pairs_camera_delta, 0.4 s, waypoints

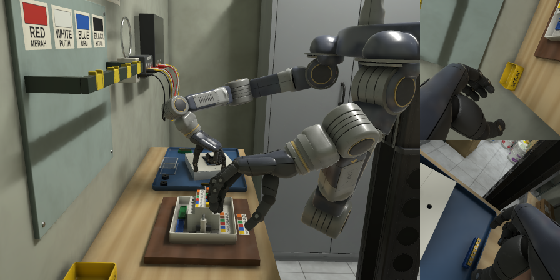R -1 95 1185, -2 96 27, 100 2 2, 51, tips 15 1 124, 15 91 125, 7 43 74, -10 40 66, -22 40 60. L 43 129 614, -44 90 -4, 84 39 -38, 46, tips 15 -16 124, 21 -77 125, 4 -78 125, -12 -78 122, -27 -80 109. Base. Camera 483, 2 -96 -26

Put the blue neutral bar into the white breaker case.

R: position x=+1 y=+6 z=+0 grip=-1 thumb thumb_x=+0 thumb_y=+3 thumb_z=+0 index index_x=+0 index_y=-3 index_z=+0 middle middle_x=+0 middle_y=+0 middle_z=+0 ring ring_x=+0 ring_y=+0 ring_z=+0 little little_x=+0 little_y=+0 little_z=+0 | L: position x=+0 y=+0 z=+0 thumb thumb_x=+0 thumb_y=+0 thumb_z=+0 index index_x=+0 index_y=+1 index_z=+0 middle middle_x=+0 middle_y=+1 middle_z=+0 ring ring_x=+0 ring_y=+0 ring_z=+0 little little_x=+0 little_y=+0 little_z=+0
